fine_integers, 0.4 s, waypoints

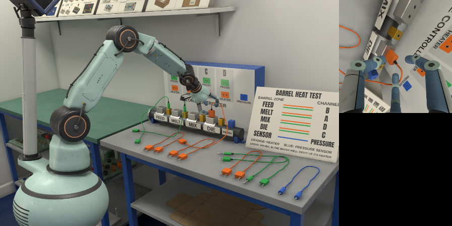R 659 -124 956, 65 0 -76, 76 1 65, 50, tips 0 -32 147, 29 16 146, -28 17 147. Base. Camera -646 -1075 1443, 70 65 -30, 67 -74 -7
65893,-12372,95643,18023,18179,6613,4955,0,-3245,14664,2858,1644,14641,-2843,1657,14659,0,0,0

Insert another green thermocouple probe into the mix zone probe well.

60432,-13671,99403,19659,17227,6771,4515,0,-2946,14614,2534,1496,14591,-2531,1456,14609,-2,1,0
